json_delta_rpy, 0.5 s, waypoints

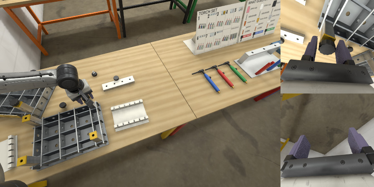R 481 -450 310, 0 0 -100, 0 -100 0, 94. L 378 395 164, 0 0 -100, -83 55 0, 46. Base. Head 23 60. Camera 221 26 711, 46 19 -87, 39 -92 0

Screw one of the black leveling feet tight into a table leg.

{"right": {"position": {"x": -0.4, "y": -0.1, "z": 0.2}}, "left": {"position": {"x": -0.4, "y": 0.1, "z": -0.4}, "rotation": {"roll": 0.0, "pitch": 0.0, "yaw": 62.9}}, "base": {"forward": 0.2, "left": -0.1, "turn_left": 0.0}}
